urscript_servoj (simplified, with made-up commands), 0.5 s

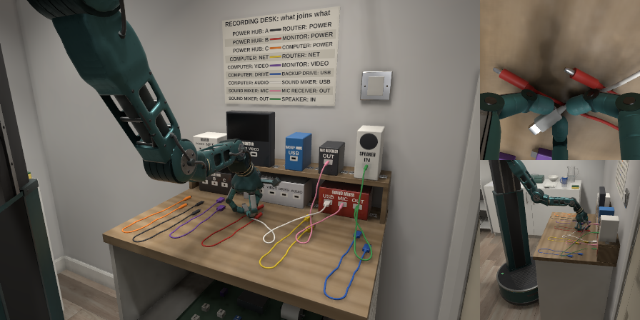R joints -53 24 65 -10 -47 -159, 393 408 1, -1 8 -100, -79 -61 -5, 17, tips 0 -17 135, 15 9 134, -14 8 135. Torso joints 730. Base. Camera 213 -501 430, 17 95 -26, 98 -18 -2
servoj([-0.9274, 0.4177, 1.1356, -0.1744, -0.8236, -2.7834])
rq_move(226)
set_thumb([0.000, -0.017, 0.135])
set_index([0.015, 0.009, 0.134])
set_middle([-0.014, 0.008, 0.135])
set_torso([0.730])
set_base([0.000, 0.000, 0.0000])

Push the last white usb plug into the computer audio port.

servoj([-0.8534, 0.3167, 1.2551, 0.0427, -0.7005, -2.8783])
rq_move(254)
set_thumb([0.000, -0.011, 0.132])
set_index([0.008, 0.004, 0.130])
set_middle([-0.006, 0.003, 0.130])
set_base([0.000, 0.000, 0.0004])
